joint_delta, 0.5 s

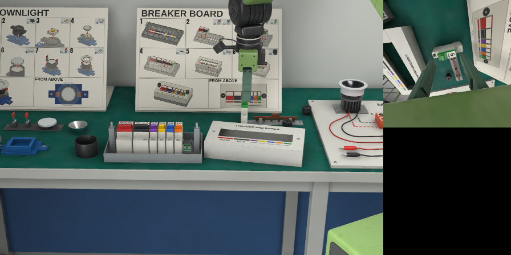R joints 6 54 93 0 33 -65, 931 -97 81, 0 0 -100, 85 -52 0, 55. Torso joints 736. Base. Camera -427 755 744, 81 -41 -43, -45 -89 0

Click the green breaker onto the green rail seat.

R501521500500479503500 B500500500
